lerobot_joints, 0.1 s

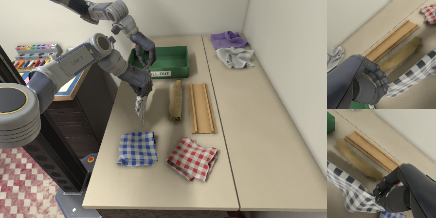R joints 36 69 -103 105 36 -67 76, 461 -47 163, -9 11 -99, 99 12 -7, 0, tips 13 41 124, 24 50 126, 6 54 125, -10 43 56, -22 42 51. L joints 61 49 -92 109 34 -71 40, 461 146 163, -9 -10 -99, -99 15 7, 0, tips 16 -44 122, 23 -56 125, 6 -54 123, -10 -43 56, -22 -42 51. Torso joints 808. Base. Camera 602 -631 641, -8 71 -70, 100 4 -7
{"right_j1.pos": 35.8, "right_j2.pos": 68.9, "right_j3.pos": -103.0, "right_j4.pos": 105.5, "right_j5.pos": 36.1, "right_j6.pos": -66.9, "right_j7.pos": 76.4, "right_grip.pos": 0, "right_thumb_x.pos": 13.1, "right_thumb_y.pos": 40.9, "right_thumb_z.pos": 123.9, "right_index_x.pos": 24.3, "right_index_y.pos": 50.3, "right_index_z.pos": 125.6, "right_middle_x.pos": 5.8, "right_middle_y.pos": 53.7, "right_middle_z.pos": 124.6, "right_ring_x.pos": -9.9, "right_ring_y.pos": 42.5, "right_ring_z.pos": 55.7, "right_little_x.pos": -21.9, "right_little_y.pos": 41.7, "right_little_z.pos": 50.7, "left_j1.pos": 61.0, "left_j2.pos": 48.6, "left_j3.pos": -92.3, "left_j4.pos": 109.4, "left_j5.pos": 34.5, "left_j6.pos": -71.2, "left_j7.pos": 39.9, "left_grip.pos": 0, "left_thumb_x.pos": 16.0, "left_thumb_y.pos": -43.9, "left_thumb_z.pos": 121.9, "left_index_x.pos": 23.4, "left_index_y.pos": -55.9, "left_index_z.pos": 124.9, "left_middle_x.pos": 6.2, "left_middle_y.pos": -54.5, "left_middle_z.pos": 123.5, "left_ring_x.pos": -10.1, "left_ring_y.pos": -42.9, "left_ring_z.pos": 56.0, "left_little_x.pos": -22.0, "left_little_y.pos": -42.0, "left_little_z.pos": 50.9, "t1.pos": 807.7, "forward.pos": 0.0, "left.pos": 0.0, "turn_left.pos": 0.0}

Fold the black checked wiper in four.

{"right_j1.pos": 36.4, "right_j2.pos": 69.3, "right_j3.pos": -104.1, "right_j4.pos": 107.9, "right_j5.pos": 37.3, "right_j6.pos": -67.7, "right_j7.pos": 77.1, "right_grip.pos": 0, "right_thumb_x.pos": 16.8, "right_thumb_y.pos": 57.3, "right_thumb_z.pos": 117.0, "right_index_x.pos": 21.5, "right_index_y.pos": 42.3, "right_index_z.pos": 122.2, "right_middle_x.pos": 5.5, "right_middle_y.pos": 46.9, "right_middle_z.pos": 121.2, "right_ring_x.pos": -10.1, "right_ring_y.pos": 42.1, "right_ring_z.pos": 56.2, "right_little_x.pos": -21.5, "right_little_y.pos": 41.5, "right_little_z.pos": 50.8, "left_j1.pos": 63.1, "left_j2.pos": 48.1, "left_j3.pos": -93.8, "left_j4.pos": 111.8, "left_j5.pos": 35.2, "left_j6.pos": -72.8, "left_j7.pos": 39.7, "left_grip.pos": 0, "left_thumb_x.pos": 16.4, "left_thumb_y.pos": -53.7, "left_thumb_z.pos": 117.9, "left_index_x.pos": 22.5, "left_index_y.pos": -50.0, "left_index_z.pos": 122.6, "left_middle_x.pos": 6.0, "left_middle_y.pos": -50.5, "left_middle_z.pos": 121.6, "left_ring_x.pos": -10.6, "left_ring_y.pos": -42.4, "left_ring_z.pos": 55.9, "left_little_x.pos": -21.6, "left_little_y.pos": -41.9, "left_little_z.pos": 50.9, "t1.pos": 807.9, "forward.pos": 0.0, "left.pos": 0.0, "turn_left.pos": 0.0}
